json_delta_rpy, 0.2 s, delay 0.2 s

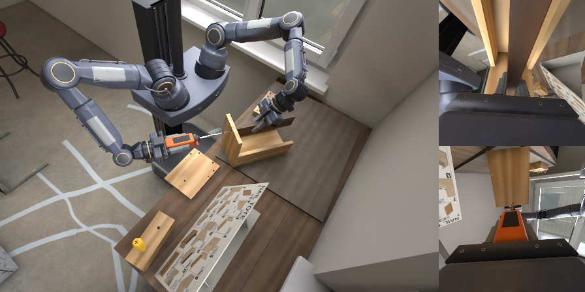R 298 -322 199, 56 83 0, -83 56 0, 42. L 462 -77 187, -32 -47 -82, 83 -56 0, 18. Base. Camera 653 -681 970, -26 47 -84, 79 60 9

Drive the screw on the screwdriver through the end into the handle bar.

{"right": {"position": {"x": -0.4, "y": 1.5, "z": 1.1}, "grip": 0.29}, "left": {"grip": 0.00}}
